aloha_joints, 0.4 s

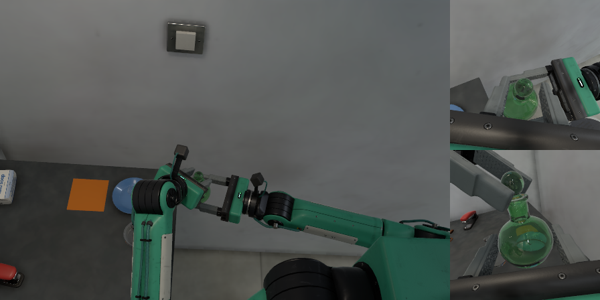R joints 37 -9 -80 70 -150 2 5, 463 394 149, 24 97 -8, 97 -24 0, 72. L joints -15 31 29 126 69 -77 147, 461 397 216, 63 -45 -63, -58 -82 0, 41. Torso joints 749. Camera -119 445 1168, 57 -10 -82, 0 -99 12
[-0.268, 0.543, 0.504, 2.203, 1.212, -1.341, 2.570, 0.37, 0.652, -0.165, -1.395, 1.228, -2.611, 0.034, 0.082, 0.66, 0.749]

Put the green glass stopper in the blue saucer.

[-0.261, 0.555, 0.512, 2.215, 1.215, -1.354, 2.588, 0.01, 0.652, -0.164, -1.395, 1.229, -2.611, 0.033, 0.082, 0.57, 0.749]
